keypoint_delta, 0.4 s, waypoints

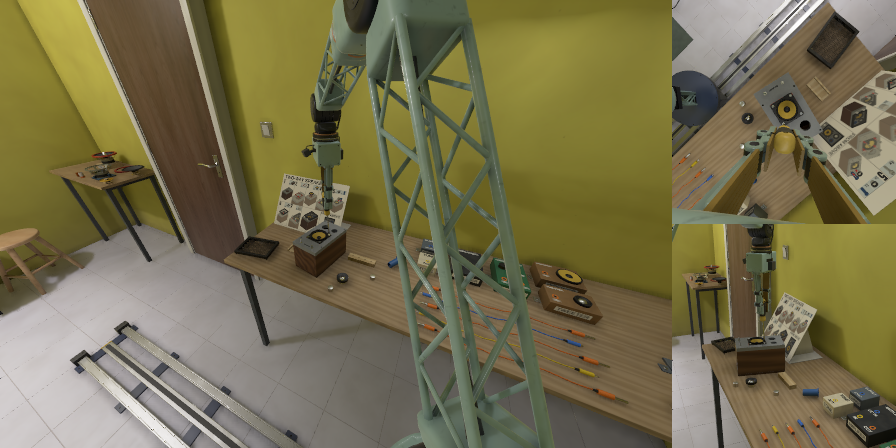R -36 411 817, 0 100 0, -23 0 97, 30. Base. Head -24 32. Camera 722, 0 54 84, 100 0 0

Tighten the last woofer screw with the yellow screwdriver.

R501503503469500510526500489 B500500500
